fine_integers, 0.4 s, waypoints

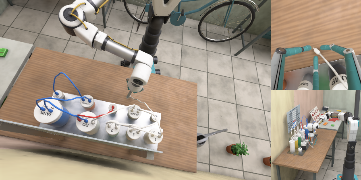R 488 -237 66, -12 -4 -99, 91 40 -12, 30, tips 0 -22 199, 19 10 200, -19 11 199. Base. Camera 808 -358 909, -36 17 -92, 13 98 13
48758,-23652,6608,-16745,-25648,1500,3038,0,-2156,19949,1892,1047,19953,-1869,1082,19935,0,0,0

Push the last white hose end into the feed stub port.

48984,-24432,4883,-16822,-26382,2157,3030,0,-2078,19926,1861,1044,19966,-1934,1138,19942,13,8,2
